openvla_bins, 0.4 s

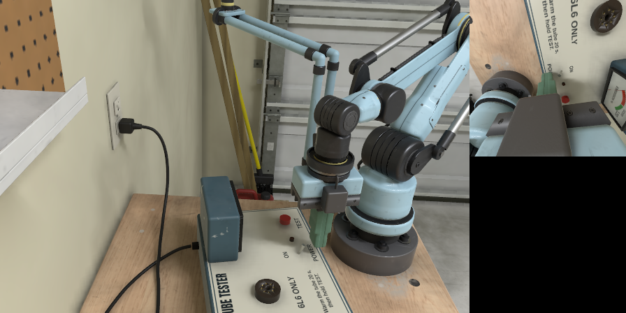R 136 131 714, -3 88 47, -99 5 -16, 0. Camera 555, 4 -88 -47

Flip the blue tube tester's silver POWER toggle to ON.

115 134 128 128 128 128 0
